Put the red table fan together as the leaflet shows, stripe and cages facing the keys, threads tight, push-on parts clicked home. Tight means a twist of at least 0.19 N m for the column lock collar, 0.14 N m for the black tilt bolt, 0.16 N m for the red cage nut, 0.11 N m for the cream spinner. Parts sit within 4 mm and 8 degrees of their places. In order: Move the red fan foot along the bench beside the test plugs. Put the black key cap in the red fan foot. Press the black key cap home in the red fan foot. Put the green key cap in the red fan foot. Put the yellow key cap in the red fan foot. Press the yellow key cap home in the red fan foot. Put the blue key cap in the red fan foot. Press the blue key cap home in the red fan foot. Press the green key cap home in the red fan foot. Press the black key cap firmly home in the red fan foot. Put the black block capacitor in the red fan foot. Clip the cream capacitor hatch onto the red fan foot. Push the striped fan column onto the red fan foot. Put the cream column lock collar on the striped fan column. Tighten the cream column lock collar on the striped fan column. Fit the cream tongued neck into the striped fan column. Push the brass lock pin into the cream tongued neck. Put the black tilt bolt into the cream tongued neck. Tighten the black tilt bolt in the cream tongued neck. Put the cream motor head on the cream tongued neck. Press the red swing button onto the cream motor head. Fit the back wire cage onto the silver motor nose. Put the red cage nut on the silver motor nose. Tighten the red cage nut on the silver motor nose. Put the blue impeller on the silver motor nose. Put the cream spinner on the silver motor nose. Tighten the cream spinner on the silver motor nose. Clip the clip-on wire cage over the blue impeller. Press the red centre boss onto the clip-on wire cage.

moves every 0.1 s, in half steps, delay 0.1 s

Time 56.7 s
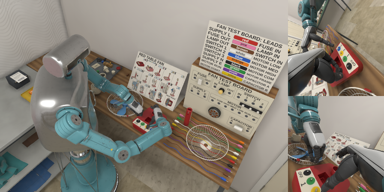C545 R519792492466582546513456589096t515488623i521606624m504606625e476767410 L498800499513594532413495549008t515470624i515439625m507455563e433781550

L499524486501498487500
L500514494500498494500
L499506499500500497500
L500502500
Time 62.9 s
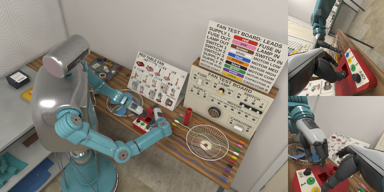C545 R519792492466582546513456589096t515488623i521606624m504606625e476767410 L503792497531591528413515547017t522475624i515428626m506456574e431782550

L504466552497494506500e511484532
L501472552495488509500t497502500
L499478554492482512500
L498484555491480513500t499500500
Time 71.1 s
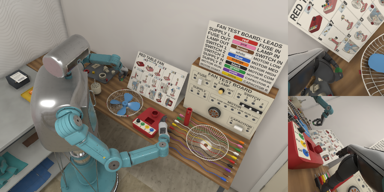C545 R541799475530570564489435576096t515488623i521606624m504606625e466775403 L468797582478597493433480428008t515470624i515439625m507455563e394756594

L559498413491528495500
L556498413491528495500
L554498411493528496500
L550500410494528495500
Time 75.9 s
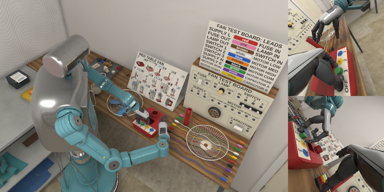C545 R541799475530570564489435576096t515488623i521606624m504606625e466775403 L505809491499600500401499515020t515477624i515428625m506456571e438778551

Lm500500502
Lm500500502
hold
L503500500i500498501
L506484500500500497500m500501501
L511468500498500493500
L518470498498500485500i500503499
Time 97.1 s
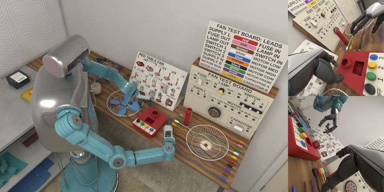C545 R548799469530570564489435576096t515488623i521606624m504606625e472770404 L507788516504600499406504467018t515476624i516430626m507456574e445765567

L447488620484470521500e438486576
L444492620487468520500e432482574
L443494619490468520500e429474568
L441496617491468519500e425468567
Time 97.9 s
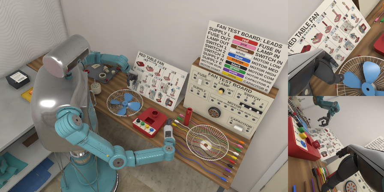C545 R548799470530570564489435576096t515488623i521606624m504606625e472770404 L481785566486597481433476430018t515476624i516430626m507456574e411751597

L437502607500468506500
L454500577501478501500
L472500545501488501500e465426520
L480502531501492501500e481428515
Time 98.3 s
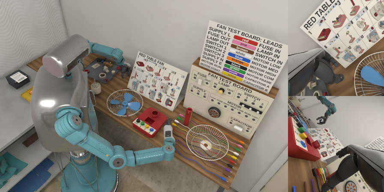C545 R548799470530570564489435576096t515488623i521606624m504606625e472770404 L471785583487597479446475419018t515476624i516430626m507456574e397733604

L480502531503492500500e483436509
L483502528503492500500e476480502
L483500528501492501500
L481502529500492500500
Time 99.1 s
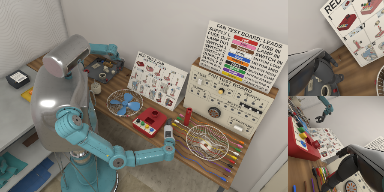C545 R548799469530570564489435576096t515488623i521606624m504606625e472770404 L457787604495598481463480409018t515476624i516430626m507456574e378744597

L422512608509468487500e427540446
L422514605511470485500e436530449
L424516601511472483500e445530447
L425520597510472480500e455530448
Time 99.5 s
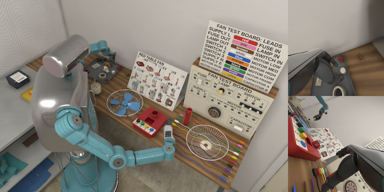C545 R548799469530570564489435576096t515488623i521606624m504606625e472770404 L441789627509599487483489402018t515476624i516430626m507456574e364752585

L432520589510476480500e466526455
L440520578510480480500e476524461
L449518564509482481500
L456518557508484483500
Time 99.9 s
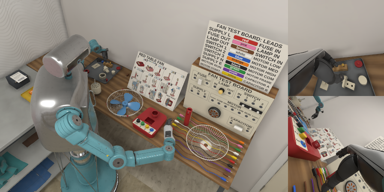C545 R548799470530570564489435576096t515488623i521606624m504606625e472770404 L428793645525597496498496400018t515476624i516430626m507456574e358757577

L460518553506488484500
L461520548505490486500
L464520545504490487500
L466522542502494491500
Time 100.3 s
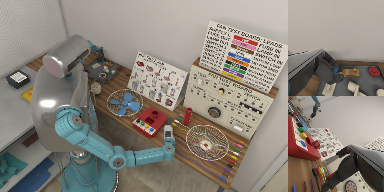C545 R548799469530570564489435576096t515488623i521606624m504606625e472770404 L420797656536593501506499400018t515476624i516430626m507456574e358759574

L468526544
L471528544501498499500
L477532536
L488536525
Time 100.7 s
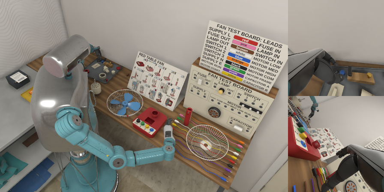C545 R548799470530570564489435576096t515488623i521606624m504606625e472770404 L413803665538593502508499400018t515476624i516430626m507456574e360759576

L496530516
L499520510
hold
L499504501
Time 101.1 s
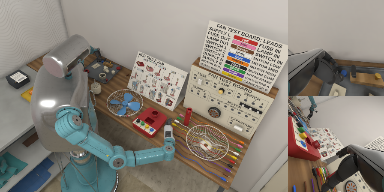C545 R548799470530570564489435576096t515488623i521606624m504606625e472770404 L413808667538593503508500400018t515476624i516430626m507456574e362760577

L500502500
hold
hold
hold
L509518502e507500504
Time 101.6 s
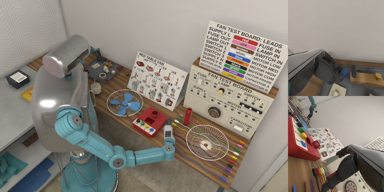C545 R548799469530570564489435576096t515488623i521606624m504606625e472770404 L413808667537593503508500400018t515476624i516430626m507456574e362760577

L517536502e516506506
L519540503
L516534501
L508520500
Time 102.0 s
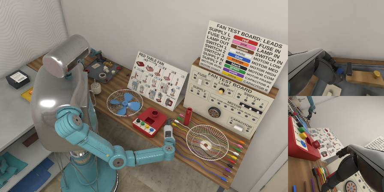C545 R548799470530570564489435576096t515488623i521606624m504606625e472770404 L416816668537593503508500400018t515476624i516430626m507456574e366762578

hold
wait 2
Lt500495500i500506500
hold
Lt500495500i500506500
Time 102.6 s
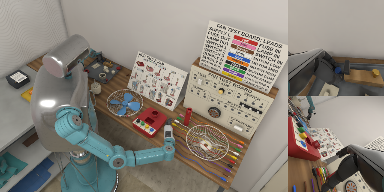C545 R548799469530570564489435576096t515488623i521606624m504606625e472770404 L417817667537593503508500400014t515473624i516433626m507456574e366762578

Lt500496500i500506500
Lt499496500i500506500
Lt500498499i500504499
Lt500494498i501507497m500500499
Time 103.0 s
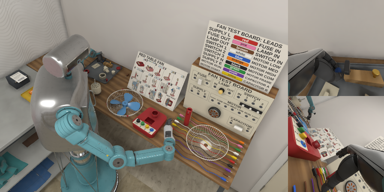C545 R548799469530570564489435576096t515488623i521606624m504606625e472770404 L417817667537593503508500400009t515471625i515437626m507456574e366762578

Lt501489497i502511496m500500497
Lt501488496i502511496
Lt501487497m500500497
Lm500500497
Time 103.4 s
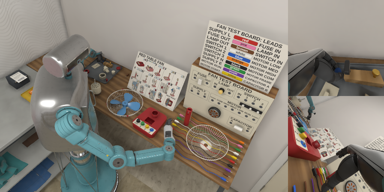C545 R548799469530570564489435576096t515488623i521606624m504606625e472770404 L417817667537593503508500400007t515470624i516439625m507456571e366762578

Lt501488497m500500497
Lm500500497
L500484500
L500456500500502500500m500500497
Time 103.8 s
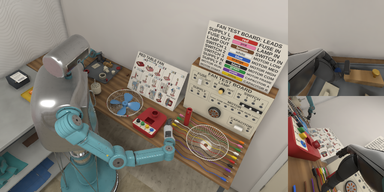C545 R548799469530570564489435576096t515488623i521606624m504606625e472770404 L417817667537593503508500400007t515470624i516439625m507456567e366762578

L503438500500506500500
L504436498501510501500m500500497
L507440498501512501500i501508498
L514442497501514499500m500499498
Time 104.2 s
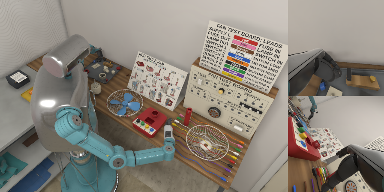C545 R548799469530570564489435576096t515488623i521606624m504606625e472770404 L417804667537593502503501400000t516460622i517448622m507456564e362757579

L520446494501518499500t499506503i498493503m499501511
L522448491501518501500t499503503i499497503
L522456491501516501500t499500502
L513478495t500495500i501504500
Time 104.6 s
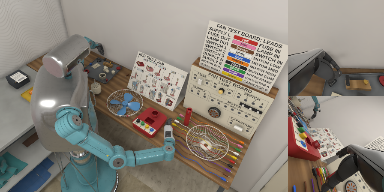C545 R548799469530570564489435576096t515488623i521606624m504606625e472770404 L421792665537593498490502400000t515464624i516443626m506457573e360753582

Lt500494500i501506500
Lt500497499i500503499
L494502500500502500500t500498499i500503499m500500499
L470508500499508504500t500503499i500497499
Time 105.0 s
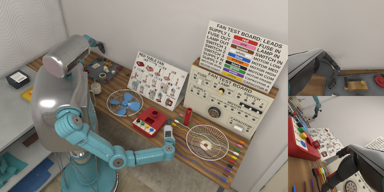C545 R548799470530570564489435576096t515488623i521606624m504606625e472770404 L422791665537593497488502401000t515460624i516447625m506457575e360753582

L445518501495518509500t500511500i499489500
L428524502489532515500t500515500i499484500m500500501
L425528502487544520500
L428530502484550523500
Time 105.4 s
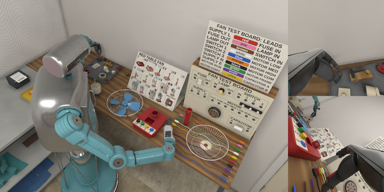C545 R548799469530570564489435576096t515488623i521606624m504606625e472770404 L410795665528595487471495405010t515471624i516435625m506457574e358748584

L435534497484552523500
L446538494487546520500
L459542492489536517500
L474542490495522512500
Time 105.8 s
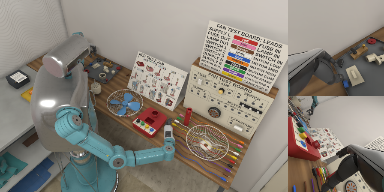C545 R548799470530570564489435576096t515488623i521606624m504606625e472770404 L396803663505595470442479421016t515475624i516431625m506457575e366743591

L487536491497512506500
L493524493
L498512496500502503500
hold
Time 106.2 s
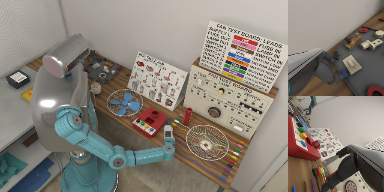C545 R548799470530570564489435576096t515488623i521606624m504606625e472770404 L393809662499595468436475427016t515475624i516431625m506457575e368745592

L499502499
hold
hold
L500502500
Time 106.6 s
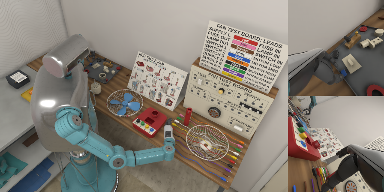C545 R548799469530570564489435576096t515488623i521606624m504606625e472770404 L393810661498595468436475427016t515475624i516431625m506457575e367745591

L498516493500502500500
L499530486500504500500
L499534486
L500528489500502500500
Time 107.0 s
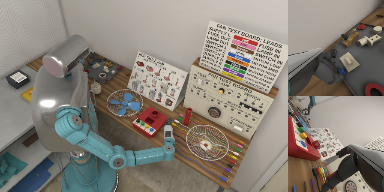C545 R548799469530570564489435576096t515488623i521606624m504606625e472770404 L393815659498595468435475428016t515475624i516431625m506457575e367747590

L500516494
hold
Li499498501
hold
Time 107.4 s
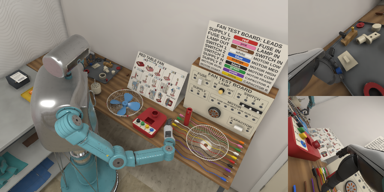C545 R548799469530570564489435576096t515488623i521606624m504606625e472770404 L393816659498595469435475428015t515475624i516432625m506457575e368748590

L497504497
Lt500498500i499501500
Lt500496500i500504500
hold
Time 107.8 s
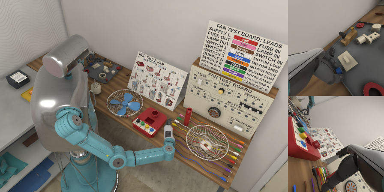C545 R548799469530570564489435576096t515488623i521606624m504606625e472770404 L393816659498595469435475428013t515474624i515434625m506457575e368748590

Lt500496500i500504500
Lt500497500i500504500
Lt500499500i500502500
Lt500497499i500503499m500500499
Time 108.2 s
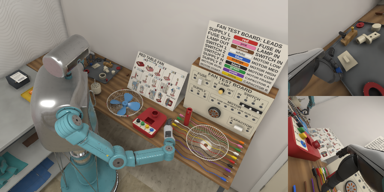C545 R548799469530570564489435576096t515488623i521606624m504606625e472770404 L393816658498595469435475429009t515471624i515437625m506457575e368748590

Lt501492498i501507498m500500497
Lt501489497i502510497
Lm500500497
Lt501489497m500500497
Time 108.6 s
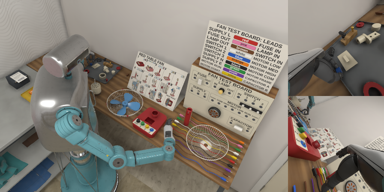C545 R548799469530570564489435576096t515488623i521606624m504606625e472770404 L393817658498595468435475429007t515470624i516438625m506456572e368748590

Li501510497m500500497
Lm500500497
L500498500m500500497
L500482500
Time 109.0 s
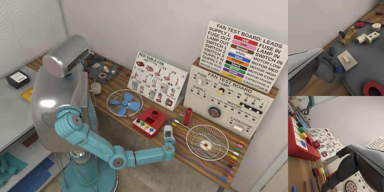C545 R548799469530570564489435576096t515488623i521606624m504606625e472770404 L392816658498595468435474429007t515470624i516439625m506456568e367748590

L500462500m500500497
L500448497
L501442496501498501500m500500497
L502434491502496504500
